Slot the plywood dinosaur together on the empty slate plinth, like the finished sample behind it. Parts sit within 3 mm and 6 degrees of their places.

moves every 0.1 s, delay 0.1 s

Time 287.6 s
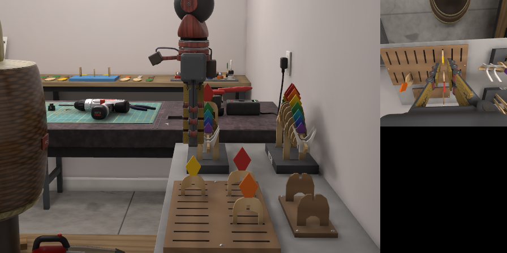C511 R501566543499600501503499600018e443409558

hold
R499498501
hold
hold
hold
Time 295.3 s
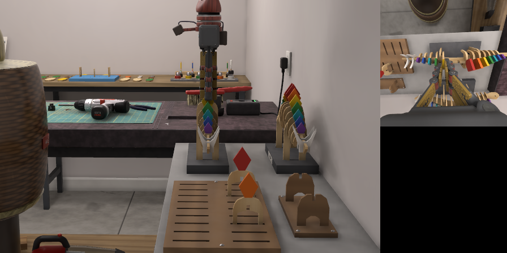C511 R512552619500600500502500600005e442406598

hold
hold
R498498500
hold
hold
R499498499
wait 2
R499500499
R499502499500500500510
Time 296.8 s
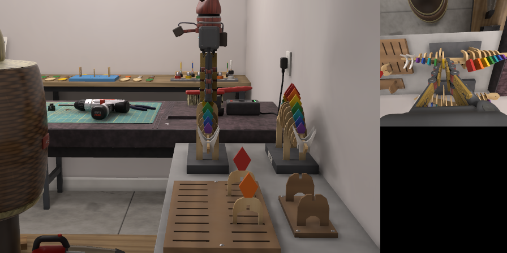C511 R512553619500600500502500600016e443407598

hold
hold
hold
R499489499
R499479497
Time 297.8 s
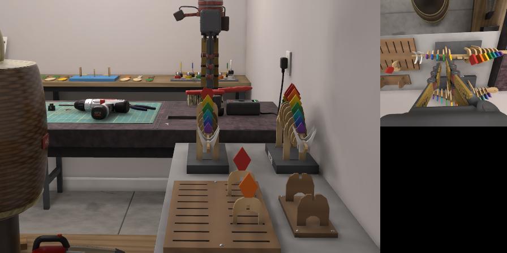C511 R513542610499600500502500600013e439401592

R506508444
R505507444
R505507444
R505507444
R506507444
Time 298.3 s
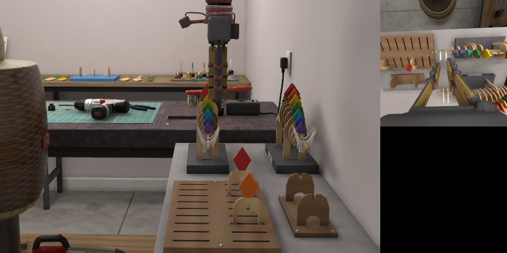C511 R517547581499600501502499600018e442403579

R507506444
R507507444
R506507445
R506507445
R505507445
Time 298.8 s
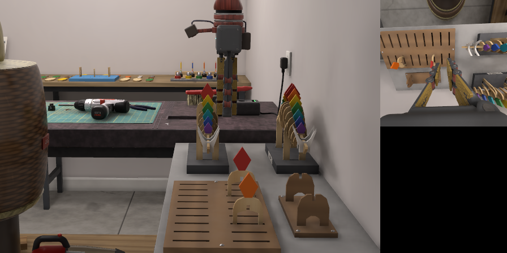C511 R521552550499600501502499600018e447409561

R506507445
R507507445
R506507445
R506507446
R506507447
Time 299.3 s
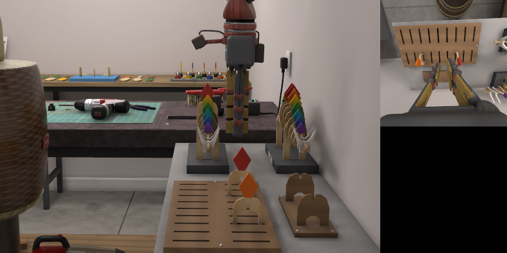C511 R524556524499600501502499600018e450416549

R505509450
R504512456
R502516474
R501517491
R500511501
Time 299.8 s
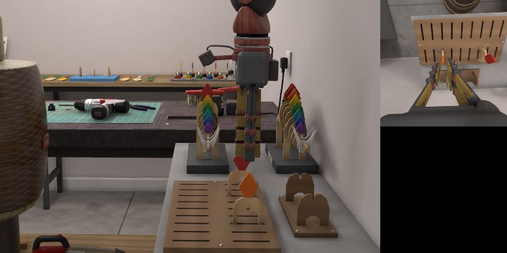C511 R527564500499600502502498600018e454428535

hold
R499497502499501499500
hold
hold
hold
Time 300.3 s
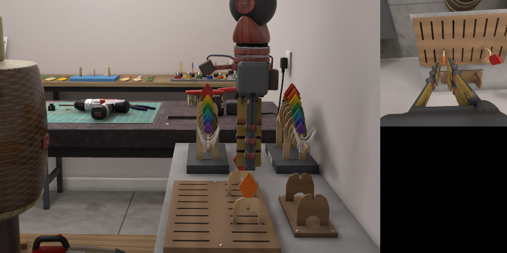C511 R527566500500600500503500600018e455428535

R499499501
R499499502
R499499503
hold
hold
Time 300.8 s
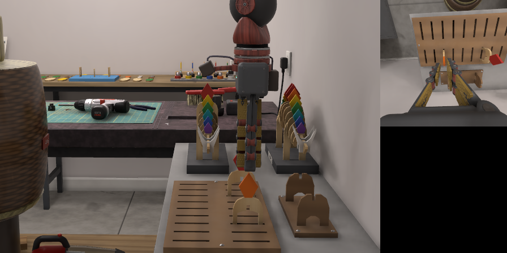C511 R527566500500600500503500600018e455428535

hold
R498504502
R498511502
R498516502
R500515501
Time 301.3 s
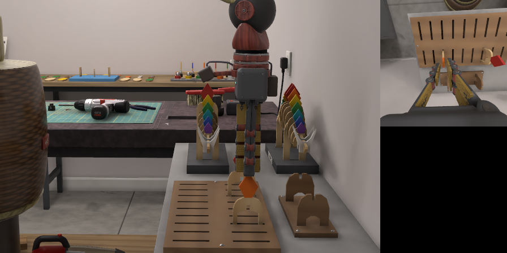C511 R526570501499600501503499600018e455430535

R499509501
R499502501
hold
R498498501500499500482
hold
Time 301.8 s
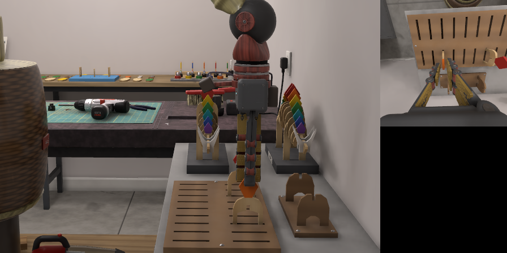C511 R527574501500600500503500600018e457433535

hold
R499498501
hold
hold
hold
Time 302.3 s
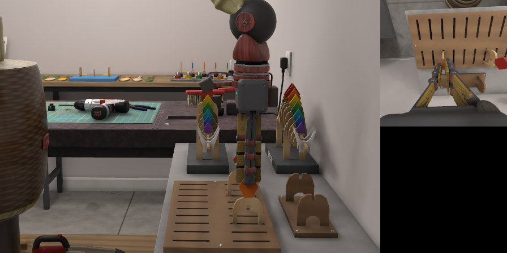C511 R527574501499600501502499600006e457433535

hold
hold
hold
R499496501
R499488501
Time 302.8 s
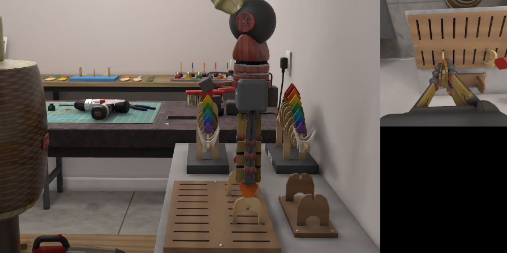C511 R527574501499600501502499600005e457433535

R499477501
R499462502
R498453505
R497450517
R495457531
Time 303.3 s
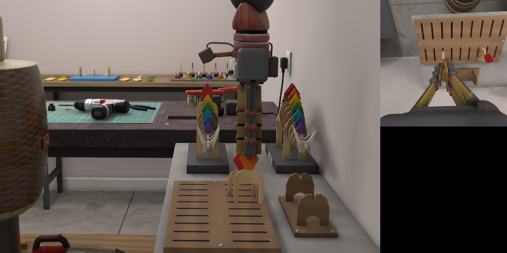C511 R527558502500600500502500600005e453424537

R494467544
R493477551500500500500
R492482554
R492482554
R492482554
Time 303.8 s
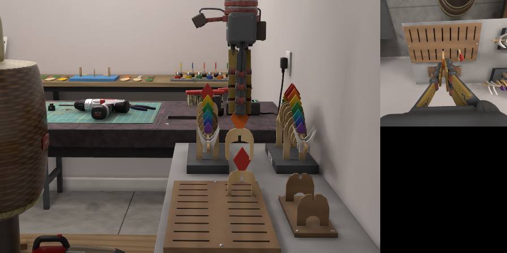C511 R523543528500600499502501600005e445407553

R492482554
R492482554
R493482554
R492483554
R493482554
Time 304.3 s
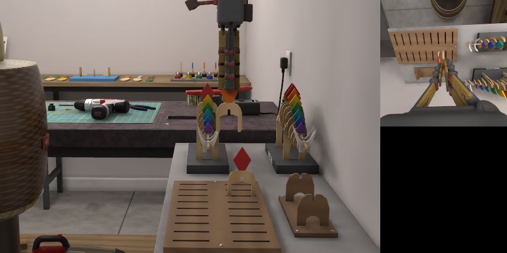C511 R520536553500600499502501600005e439401565

R492482554
R492482553
R492483553
R493482553
R493482553
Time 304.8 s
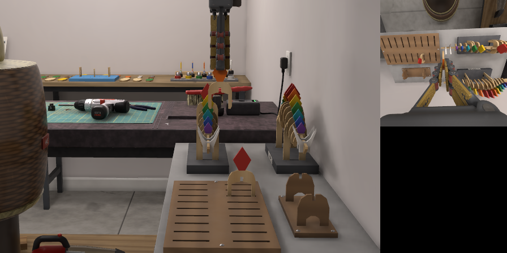C511 R517527581500600499502501600005e433395578

R492483552
R492483552
R492483552
R493485552
R493492551
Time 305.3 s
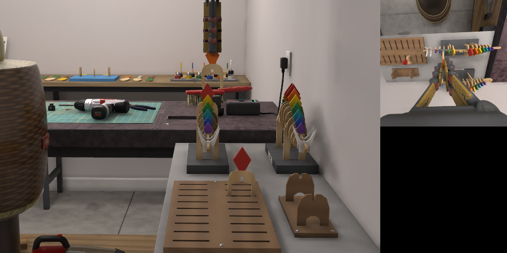C511 R513519612500600499502501600005e427391591

R494512541
R495534528
R497547513
R499547503
R499538497
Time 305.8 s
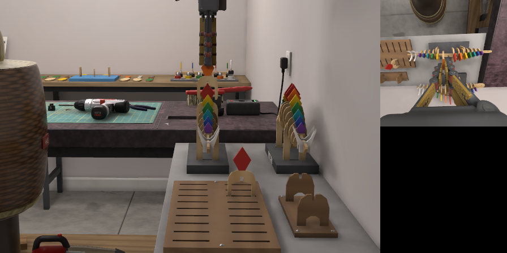C511 R512532626499600499502501600005e432397598

R499526496
R498512498
hold
R499498499
hold
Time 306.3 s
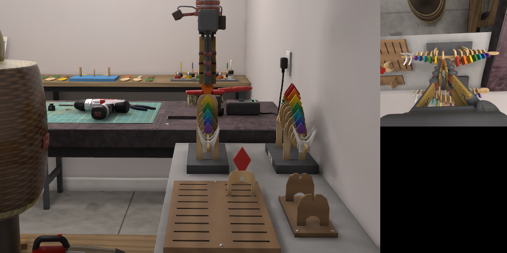C511 R512542625500600500502500600005e437402600

hold
hold
R499498498
R499498497
R499497497
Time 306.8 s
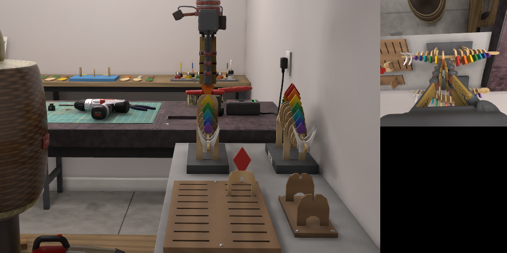C511 R512542625500600500502500600005e437402600

Re509501501
R499498498
hold
R499499499
R499500499
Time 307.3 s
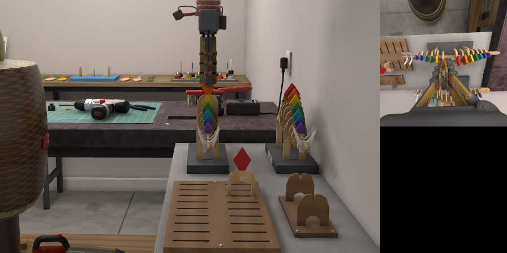C511 R512542625500600500502500600005e438402599

R498502499501500501500
R498504499
R499505499
R499505499
R499505499
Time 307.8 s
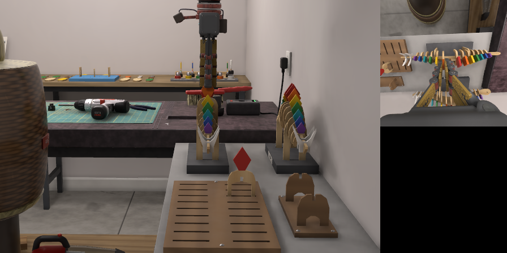C511 R512545625499600501502499600005e439403600

R499504499
R499505499
R499504499
R499504499
R499501499500500499500
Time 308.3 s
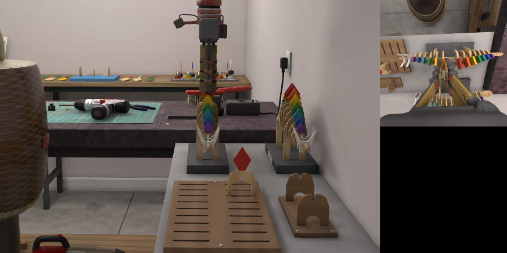C511 R512548625499600501502499600005e441405600

hold
hold
hold
hold
R499499499
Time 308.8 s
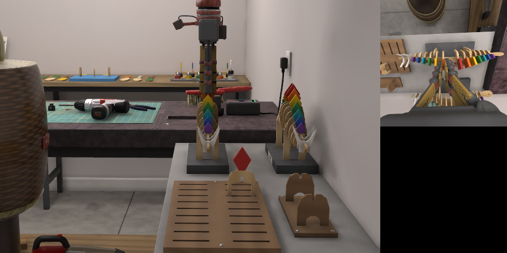C511 R512548625500600500502500600005e441405600

R499501499
R499503499500500500510
R498502498500500500507
hold
R499498499
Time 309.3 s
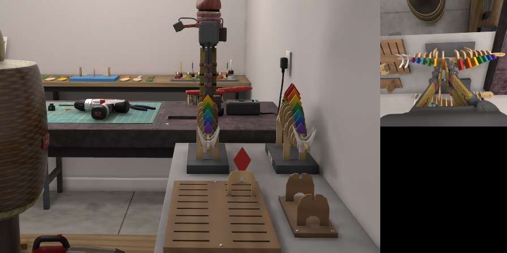C511 R512550625499600500502500600009e441406601

hold
R499498499
hold
hold
hold
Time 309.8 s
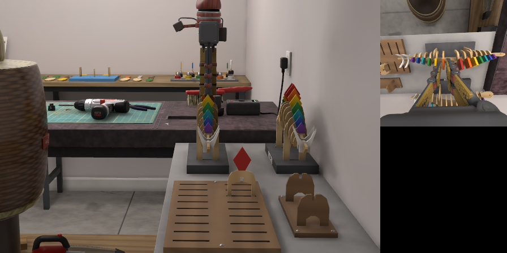C511 R512550625499600500502500600013e441406601

hold
hold
hold
R498498499
hold
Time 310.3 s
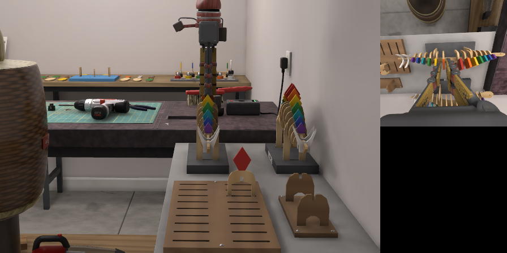C511 R512550625499600500502500600013e441406601

hold
hold
hold
R499488499
R499478498
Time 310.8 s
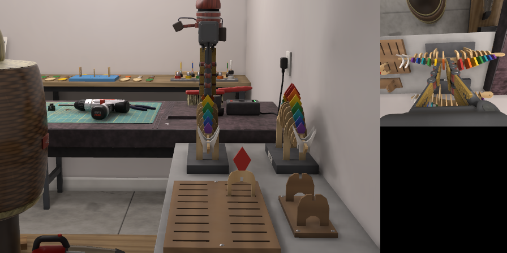C511 R512549625499600500502500600013e441405600

R501467489
R502468476500500500505
R507481461
R509500450
R510512445
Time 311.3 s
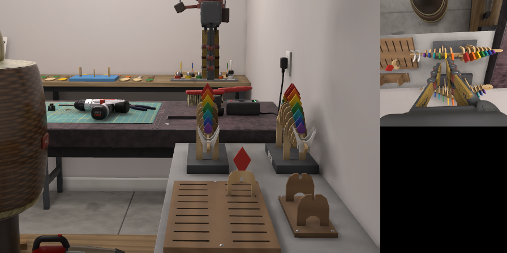C511 R514538614500600501502499600013e436399595

R511513445
R510513446
R508512447
R508512446
R509512445
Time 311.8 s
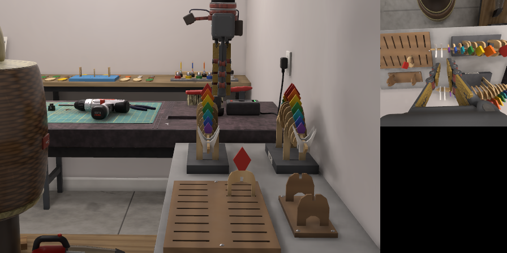C511 R519545586499600501502499600018e442403582

R509513445
R510513446
R509513446
R509513447
R508516450
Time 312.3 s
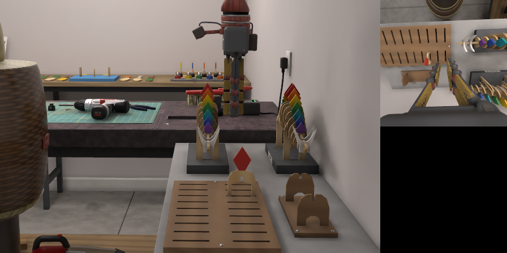C511 R525554555499600501502499600018e450411565

R508518457
R505520472
R502518487
R499511498
hold
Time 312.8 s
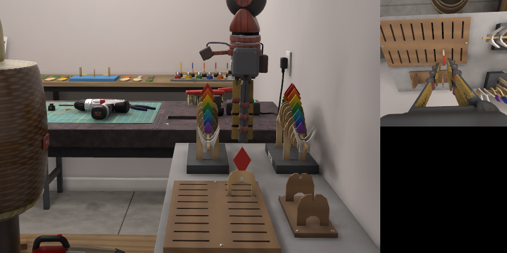C511 R528563542499600501502499600018e455418558

R498498502499500499500
hold
hold
hold
hold
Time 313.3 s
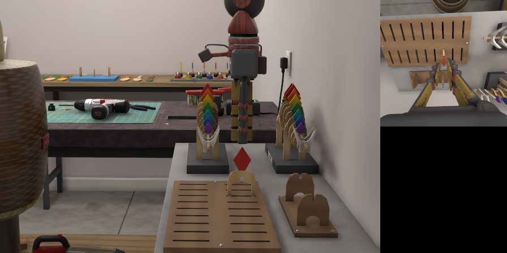C511 R527563542500600500502500600018e455419558

R499499502
hold
hold
R499498501
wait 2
R499505500
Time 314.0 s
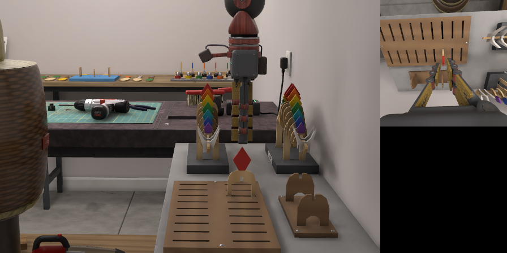C511 R528563543500600500502500600018e455419558

R499512499
R499517500
R500516500
R499510500
R498503500
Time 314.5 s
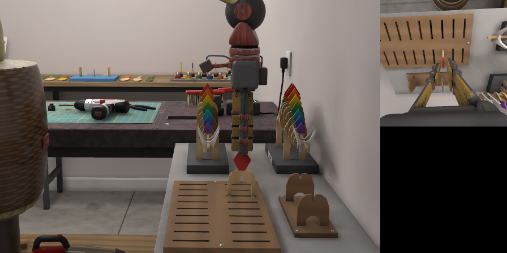C511 R528570543500600500502500600018e458423558

hold
R498497501500500500482
hold
hold
hold
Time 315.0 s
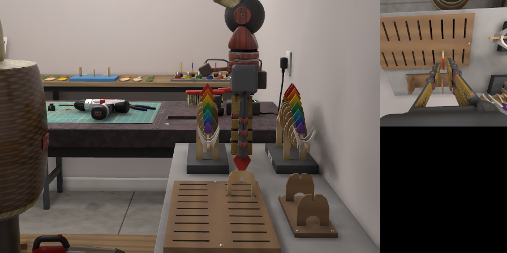C511 R528571543500600500502500600018e458424558

R499499500
hold
hold
hold
hold
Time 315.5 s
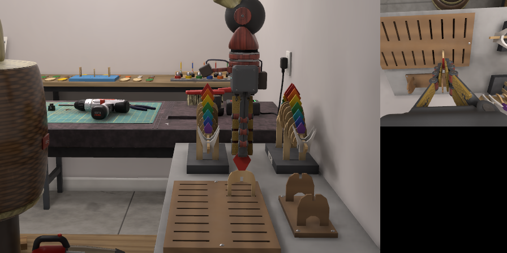C511 R528571543500600500502500600005e458424558

hold
R499496500
R499488500
R499476501
R498462503
